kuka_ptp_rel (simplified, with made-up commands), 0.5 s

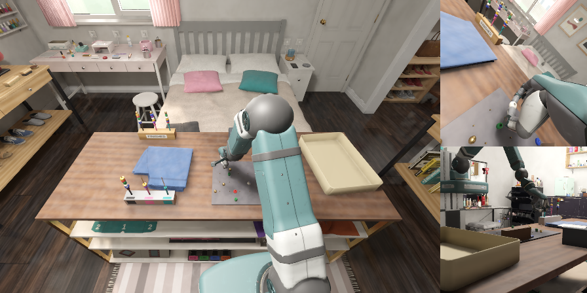R joints -5 43 111 -11 0, 599 61 929, 1 0 -100, 100 9 1, 3, tips 18 34 106, 19 58 108, 6 44 63. Torso joints 725. Base. Head -8 47. Camera -7 162 1680, 69 -10 -71, -14 -99 0

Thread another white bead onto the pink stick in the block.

PTP_REL {A1 -11.00, A2 -5.63, A3 1.14, A4 4.80, A5 0.50}
GRIP(0.0)
